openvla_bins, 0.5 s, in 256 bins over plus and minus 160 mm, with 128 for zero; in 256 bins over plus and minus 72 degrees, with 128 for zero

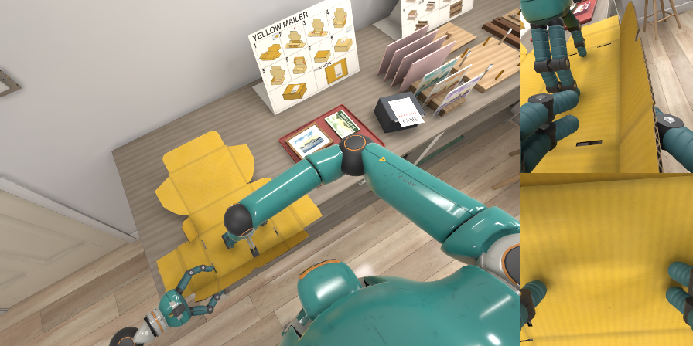R -43 186 804, 1 34 94, -88 46 -15, 100, tips 0 -59 146, 12 58 146, -12 58 147. L -132 298 716, 73 -40 56, 52 85 -8, 50, tips 0 37 146, 12 -31 146, -12 -31 147. Base. Camera 1609, -11 -47 -88

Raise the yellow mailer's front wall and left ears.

128 128 128 128 128 128 173 128 128 128 128 128 128 128 128 128 107 107 151 84 153 94 63 128 125 127 128 128 128 128 128 128 128 128 128
